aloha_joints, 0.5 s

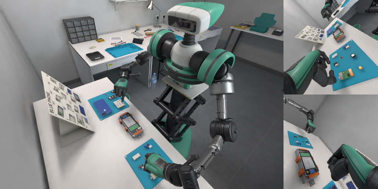R joints 0 48 -10 133 60 -35 -13, 441 -102 937, 40 40 -82, 57 59 57, 0, tips 21 45 80, 17 48 125, 6 44 74, -10 40 66, -22 39 60. L joints 37 39 -7 76 85 -94 -81, 526 306 874, 12 -16 -98, -11 98 -17, 12, tips 17 -28 105, 18 -66 106, 6 -43 73, -10 -40 65, -22 -39 59. Torso joints 252. Base. Camera 719 471 1527, -45 -60 -66, -81 59 2
[0.644, 0.672, -0.114, 1.320, 1.475, -1.638, -1.411, 0.12, 0.017, -0.028, 0.105, 0.018, -0.066, 0.106, 0.006, -0.043, 0.073, -0.010, -0.040, 0.065, -0.022, -0.039, 0.059, -0.008, 0.834, -0.176, 2.323, 1.042, -0.610, -0.234, 0.00, 0.021, 0.045, 0.080, 0.017, 0.048, 0.125, 0.006, 0.044, 0.074, -0.010, 0.040, 0.066, -0.022, 0.039, 0.060, 0.252, 0.000, 0.000, 0.000]

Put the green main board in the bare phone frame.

[0.611, 0.698, -0.167, 1.333, 1.415, -1.638, -1.538, 0.21, 0.017, -0.022, 0.106, 0.017, -0.071, 0.108, 0.006, -0.043, 0.074, -0.010, -0.040, 0.066, -0.021, -0.040, 0.059, -0.008, 0.833, -0.177, 2.323, 1.041, -0.610, -0.234, 0.00, 0.021, 0.045, 0.080, 0.017, 0.048, 0.125, 0.006, 0.044, 0.074, -0.010, 0.040, 0.066, -0.022, 0.039, 0.059, 0.252, 0.000, 0.000, 0.000]
